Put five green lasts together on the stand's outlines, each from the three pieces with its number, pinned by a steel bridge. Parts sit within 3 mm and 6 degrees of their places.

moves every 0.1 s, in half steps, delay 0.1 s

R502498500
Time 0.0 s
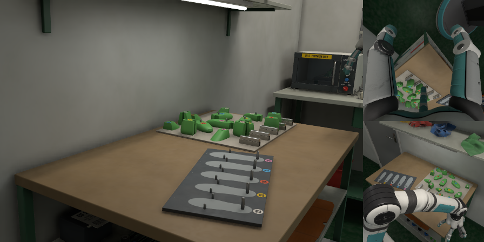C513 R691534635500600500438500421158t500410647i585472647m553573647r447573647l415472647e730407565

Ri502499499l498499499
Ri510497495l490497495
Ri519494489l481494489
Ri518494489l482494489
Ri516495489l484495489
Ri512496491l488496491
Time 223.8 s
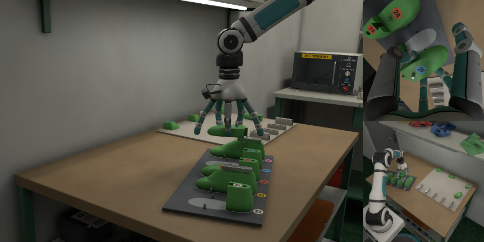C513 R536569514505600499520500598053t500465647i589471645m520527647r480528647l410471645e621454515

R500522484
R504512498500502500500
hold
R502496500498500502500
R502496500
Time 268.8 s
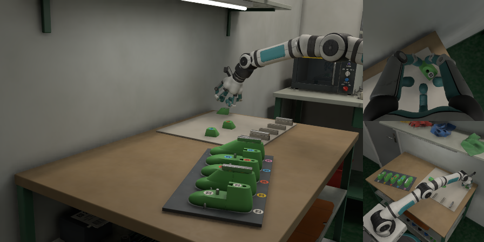C513 R551580690462581545578554469031t500483640i518494647m516522609r484522608l474491608e638508584

R504516498500506500500t500500501
R506524499500508500500t500499501
R506526499t500498502
R504524498t500499501
R504518498t500501499
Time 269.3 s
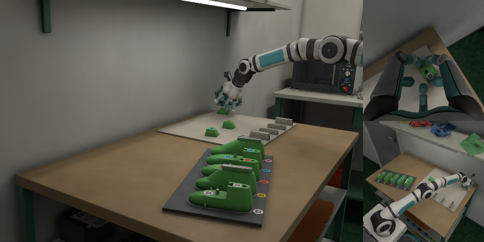C513 R551586690464581547576554465032t500482641i518494647m516522609r484522608l474491608e637511584

R502512500t500500499
Rt500500499
Rt500500499
hold
Rt500500501
R504498496
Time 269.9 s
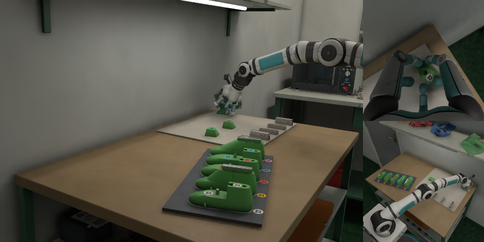C513 R551588690464580547576555465032t500483639i518494647m516522609r484522608l474491608e637513584

R505498493t500499502
R507496491
R509496489t500501499
R511498487t500500499
R516498480498500500500t500500499i499500499
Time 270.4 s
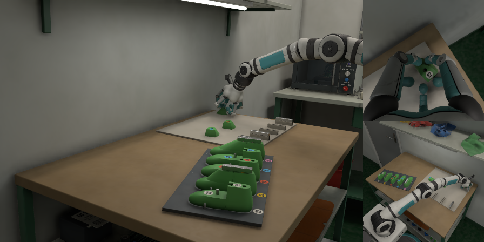C513 R553588689464580547576555465032t500482641i518494647m516522609r484522608l474491608e638509583

R523498473498498498500t500501499
R529496468498498496500t500501498i499501499
R532496462496498496500t500501499
R535498456494498497500t500501499
R539498453t500501500
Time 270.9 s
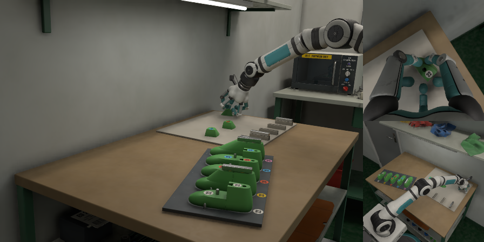C513 R559588681465582545578553465032t500483639i517494646m516522609r484522608l474491608e640495581

R541498451496500496500
R541498451493498495500t500502498
R539498451t500500499
R539498453496498496500t500499499
R535498456496498496500i499500500
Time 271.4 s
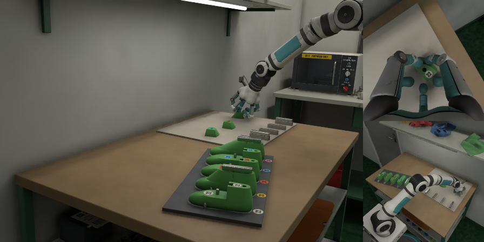C513 R569588668466585541580549464031t500484638i518494646m516522609r484522608l474491608e645480576

R532498460496498496500t500499499
R528498466496498496500t500500501
R525498471496500498500
R518498480496500498500t500501503i500501500
R511498487t500502502
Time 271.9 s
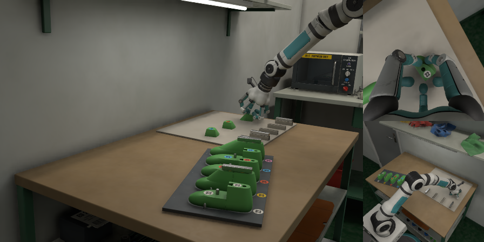C513 R578588657468587538581546464032t500482639i517494647m516522609r484522608l474491608e649470571

Rt500505498
Rt500503498
Rt500500499
Rt500497500
Rt500496500
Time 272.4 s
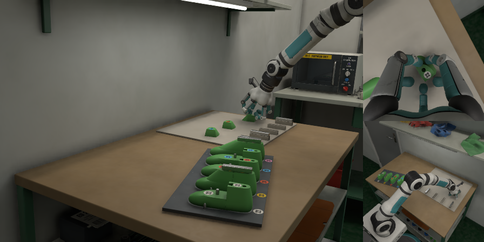C513 R579588656468587537582545463031t500483639i518495647m516522609r484522608l474491608e649470571

R502490500t500496500e500494500
R502472500t500499500e500476500
R502456500t500501501e500462500
R502446500t500503501e500456498
R502448498t500503499e500456498
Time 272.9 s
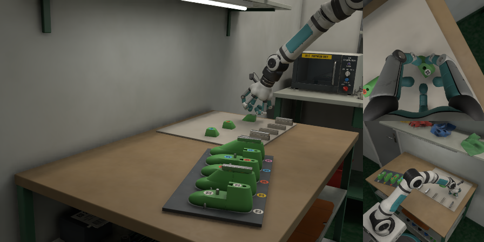C513 R579580657469588537582545463033t500481640i518495647m516522609r484522608l474491608e650462570

R502454498e500458500
R500458500e498462500
R502462500e498464502
R502474500e496470504
Rt500500501
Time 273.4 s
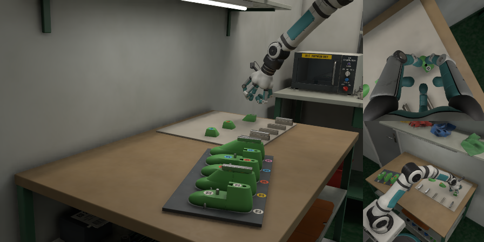C513 R579570656469588537582545463031t500483639i518495647m516522609r484522608l474491608e650453570

Rt500499502
hold
hold
Rt500501499
Rt500499500i502499501m500500502r500501502l499500502
Rt500485507i518494506m504505517r496506517l489497520
